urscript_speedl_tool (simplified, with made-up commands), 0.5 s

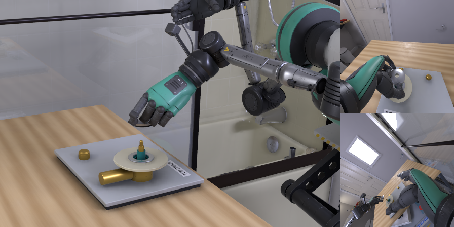R 79 262 1556, -16 13 -98, -98 11 18, 96, tips 15 -12 123, 21 106 124, 4 106 125, -13 107 122, -28 104 102. L -47 436 1141, -46 84 29, 53 0 85, 29, tips 16 -17 107, 16 -77 108, 6 -45 63, -10 -42 56, -22 -42 51. Camera 588, 1 34 94, 100 -4 0

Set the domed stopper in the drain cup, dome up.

right: speedl(in_tool([0.000, 0.000, 0.000, 0.00, 0.00, 0.00]), a=5)
right: rq_move(0)
right: set_thumb([0.000, 0.000, 0.000])
right: set_index([0.000, 0.000, 0.000])
right: set_middle([0.000, 0.000, 0.000])
right: set_ring([0.000, 0.000, 0.000])
right: set_little([0.000, 0.000, 0.000])
left: speedl(in_tool([-0.025, -0.002, 0.042, -0.02, 0.00, 0.04]), a=5)
left: rq_move(220)
left: set_thumb([0.000, 0.000, 0.000])
left: set_index([0.000, 0.000, 0.000])
left: set_middle([0.000, 0.000, 0.000])
left: set_ring([0.000, 0.000, 0.000])
left: set_little([0.000, 0.000, 0.000])
